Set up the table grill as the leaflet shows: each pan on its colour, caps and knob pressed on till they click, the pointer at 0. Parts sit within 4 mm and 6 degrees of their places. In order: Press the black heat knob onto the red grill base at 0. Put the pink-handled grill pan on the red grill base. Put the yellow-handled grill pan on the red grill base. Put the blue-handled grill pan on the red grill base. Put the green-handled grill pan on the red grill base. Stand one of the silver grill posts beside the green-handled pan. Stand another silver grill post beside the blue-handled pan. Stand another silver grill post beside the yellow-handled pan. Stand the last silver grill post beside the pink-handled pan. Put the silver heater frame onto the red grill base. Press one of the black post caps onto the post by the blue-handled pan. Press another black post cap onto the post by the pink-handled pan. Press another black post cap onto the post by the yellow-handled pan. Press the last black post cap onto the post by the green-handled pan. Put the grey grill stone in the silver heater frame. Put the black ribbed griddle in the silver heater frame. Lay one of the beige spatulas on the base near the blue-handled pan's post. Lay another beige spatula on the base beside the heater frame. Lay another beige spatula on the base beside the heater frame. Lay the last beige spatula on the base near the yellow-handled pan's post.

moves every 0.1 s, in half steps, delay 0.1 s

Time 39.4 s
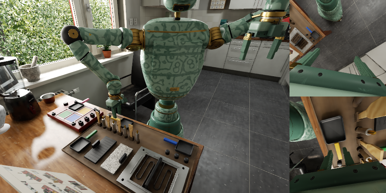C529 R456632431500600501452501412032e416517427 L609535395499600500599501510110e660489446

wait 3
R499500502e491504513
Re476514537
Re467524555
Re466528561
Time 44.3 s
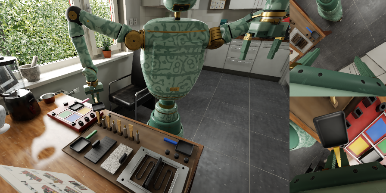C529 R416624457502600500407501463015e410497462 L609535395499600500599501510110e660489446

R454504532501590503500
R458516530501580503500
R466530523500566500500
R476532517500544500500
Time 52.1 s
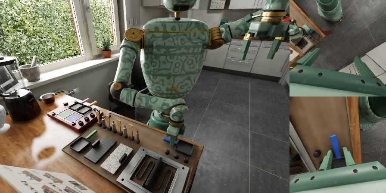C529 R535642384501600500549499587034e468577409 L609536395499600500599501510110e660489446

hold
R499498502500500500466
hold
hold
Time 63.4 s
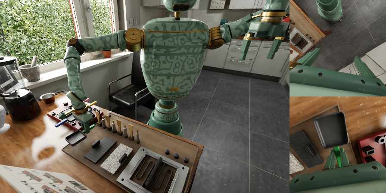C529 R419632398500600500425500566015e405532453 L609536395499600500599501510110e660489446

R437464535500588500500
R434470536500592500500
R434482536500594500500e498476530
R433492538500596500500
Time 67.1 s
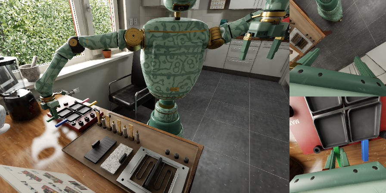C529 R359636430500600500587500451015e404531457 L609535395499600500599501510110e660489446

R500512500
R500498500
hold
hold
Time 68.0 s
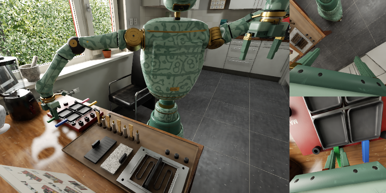C529 R359637430500600500587500451015e404532457 L609535395499600500599501510110e660489446

hold
hold
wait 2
R500486500
R503470499500498500500
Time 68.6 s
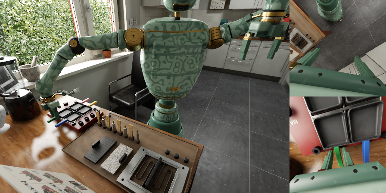C529 R359637430500600500587500451029e404532457 L609535395499600500599501510110e660489446

R514458498500494500500
R530456495500488500503
R554460492501480498500
R578464489501470498500
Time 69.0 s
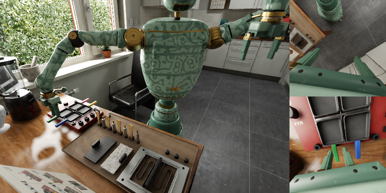C529 R364628429500600500590500457032e404524461 L609535395500600500599501510110e660489446

R599468484501462498500
R611470481500458500500
R618472480501456498500
R618474480501456498500
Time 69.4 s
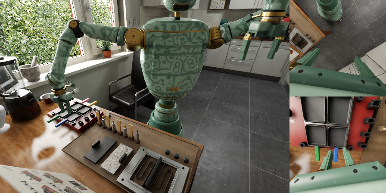C529 R385622425499600500599501483032e405512466 L609536395500600500599500510110e660489446

R618476480501456498500
R617476482501456498500
R617476482501454498500e502494501
R616476481501456498500e498506495
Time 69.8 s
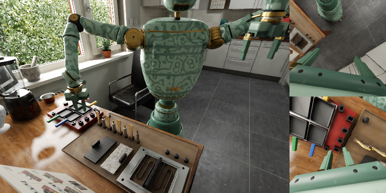C529 R409616421500600500599500516032e406505467 L609535395500600500599500510110e660489446

R607482481501460498500e496516487
R593490485501464498500e494526481
R574510489501472498500
R555524490501480498500
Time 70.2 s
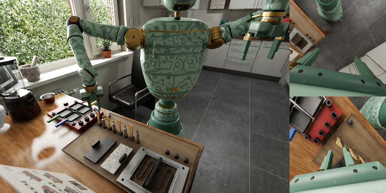C529 R431613417500600501590500544032e406508465 L609535395499600500599501510110e660489446

R537532494499488497500
R522528498498492499500
R511516501
hold
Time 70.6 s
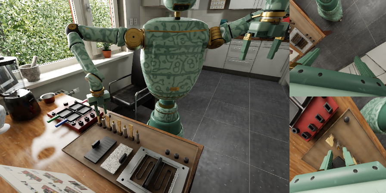C529 R438619416500600500586499551032e404516460 L609536395499600500599501510110e660489446

R500500500
hold
hold
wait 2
R500512500
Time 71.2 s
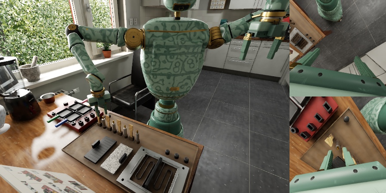C529 R438619416500600500586499551032e404517460 L609535395499600500599501510110e660489446

R500530500
R502550501
R500560500
R502554501
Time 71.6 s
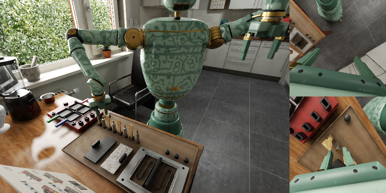C529 R438627416501600501586499551032e404522458 L609535395499600500599501510110e660489446

R502538501
R500518500
hold
hold
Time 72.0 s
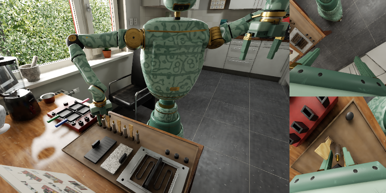C529 R438634416501600500586499551032e404529456 L609535395499600500599501510110e660489446

R499500502500500500468
hold
hold
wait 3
R500482500
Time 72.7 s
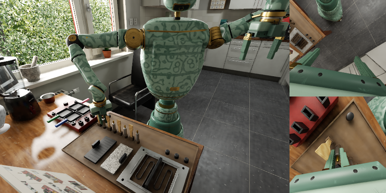C529 R438634416501600500586499551015e404529456 L609535395499600500599501510110e660489446

R499462502
R496436503
R492412503
R487392503
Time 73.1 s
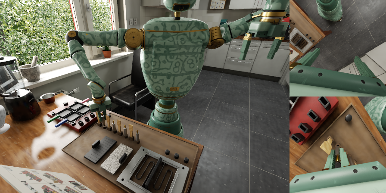C529 R438627416500600500586499551015e404522458 L609536395499600500599501510110e660489446

R484386505e514412548
R481402506501502498500
R475428509501504498500
R460462513502504501500
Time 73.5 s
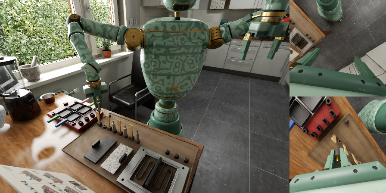C529 R434605417500600500586500551015e407504467 L609536395499600500599501510110e660489446

R442488517502506501500
R416508522500508500500
R397522530500508500500e503498529
R384528532500510500500
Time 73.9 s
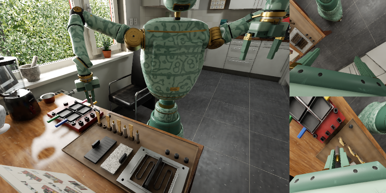C529 R422601421501600501588499547015e409497473 L609536395499600500599501510110e660489446

R379528534500510500500
R378528536499510502500
R380530537501510503500
R378530536501510503500
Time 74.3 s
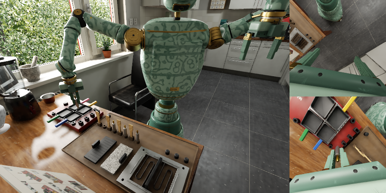C529 R397607428502600501591498541015e409500476 L609535395499600500599501510110e660489446

R379530534499510502500
R379530534499510502500
R381530533502510501500
R391530532502510501500
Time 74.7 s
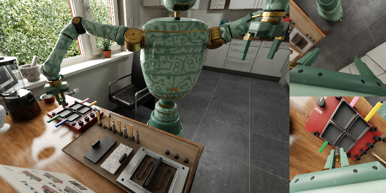C529 R371614435501600500594499534015e406510475 L609535395499600500599501510110e660489446

R405528527501508503500
R434524518499506502500
R461520509499504502500
R482512504
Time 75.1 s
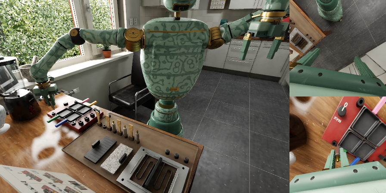C529 R351620441502600501596498528015e403523467 L608535395499600500599501510110e660489446

hold
R500500500
hold
hold
hold
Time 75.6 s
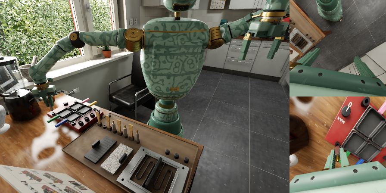C529 R349621441501600500596499527015e403526465 L609535395499600500599501510110e660489446

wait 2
Re499506511
hold
Re498510517
Re498512521
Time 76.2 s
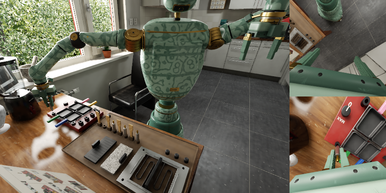C529 R349622441501600500596499527015e403527466 L609536395499600500599501510110e660489446

Re499514520
Re500514518
Re502518519 Le500500500
Re503522520
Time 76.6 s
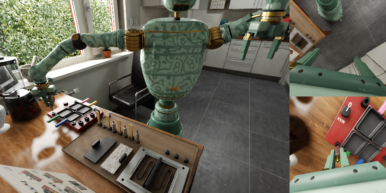C529 R349621441501600500596499527015e403529470 L609536395499600500599501510110e660489446

Re504522518
R501500503e503524520
Re502526517
R501500503e504530518
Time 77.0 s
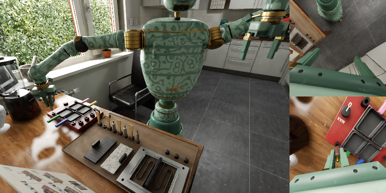C529 R349621441501600500596499527015e404534474 L609535395499600500599501510110e660489446

Re505532516
Re506534514
Re506536510
Re509538509
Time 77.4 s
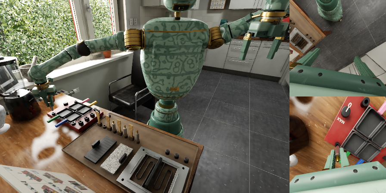C529 R349621441501600500596499527015e405541478 L609535395499600500599501510110e660489446

Re509540505
Re511542501
R502500501e512542499
R502502501e511538497
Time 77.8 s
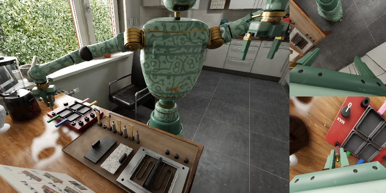C529 R349621441501600500596499527015e408549479 L609535395499600500599501510110e660489446

R500506500e508528493
R500508500
R500510500
R499510502
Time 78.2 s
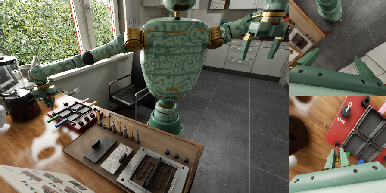C529 R349622441501600500596499527015e409555478 L609535395499600500599501510110e660489446

R499510502
R500510500
R500510500
R500510500
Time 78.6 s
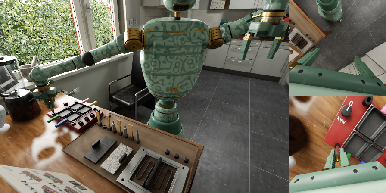C529 R349625441501600500596499527015e410556477 L609535395499600500599501510110e660489446

R500498500
hold
hold
hold
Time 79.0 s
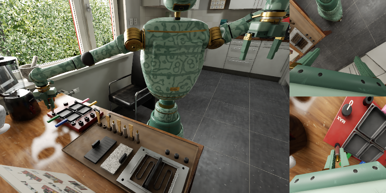C529 R349625441500600500596500527015e410556477 L609536395499600500599501510110e660489446

hold
hold
R499494502
R499488502
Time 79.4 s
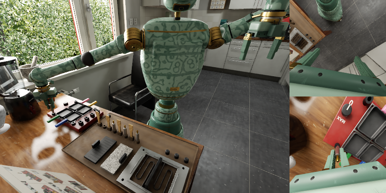C529 R349625441500600500596499527015e410556477 L609535395499600500599501510110e660489446

R502488501
hold
hold
hold
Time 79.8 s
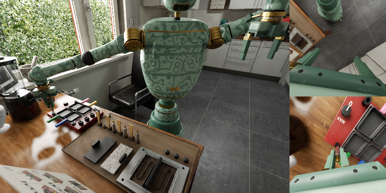C529 R349623441500600500596500527015e409555478 L609535395499600500599501510110e660489446

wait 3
R498502499
R498504499
R498506499502502501500
R498508499
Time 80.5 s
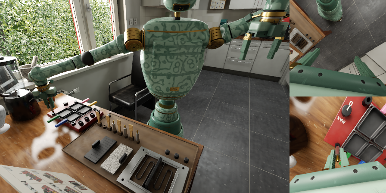C529 R349624441501600500596499527015e409555477 L609535395499600500599501510110e660489446

R500510500499500502500
R499510502
R499510502
R500512500
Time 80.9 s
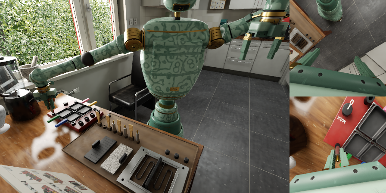C529 R348626441500600500596500527015e410556477 L609535395499600500599501510110e660489446

R500512500
R500510500
R502510501
R500498500
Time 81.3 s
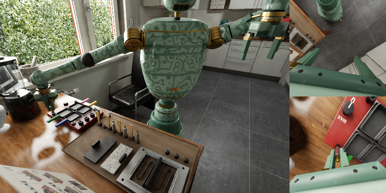C529 R348629441500600500596500527015e410557475 L609535395499600500599501510110e660489446

hold
R500500500
hold
hold
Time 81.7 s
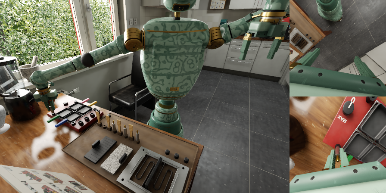C529 R348629441500600500596500527015e410557475 L608535395499600500599501510110e660489446

hold
R500500500500500500514
hold
hold
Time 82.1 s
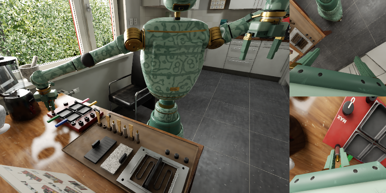C529 R348629441500600500596500527028e410557475 L609535395499600500599501510110e660489446

hold
R500484500
R502466501
R509442500
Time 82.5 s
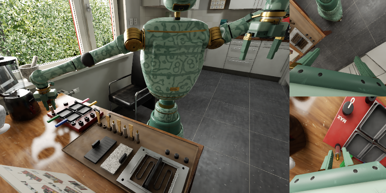C529 R348627441500600500596500527029e410556476 L609535395499600500599501510110e660489446

R516426495500498500503
R528430490501496498500
R541448485501494498500
R562470480501492498500e513504540
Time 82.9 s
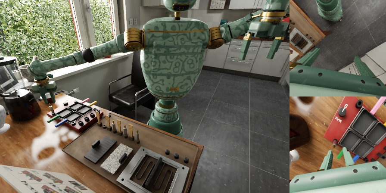C529 R353613439499600501596500529032e409552483 L609535395499600500599501510110e660489446

R582488473499490497500e516510540
R600498464499488497500e515508537
R613502460501486498500e511502531
R620504459501486498500e509502522
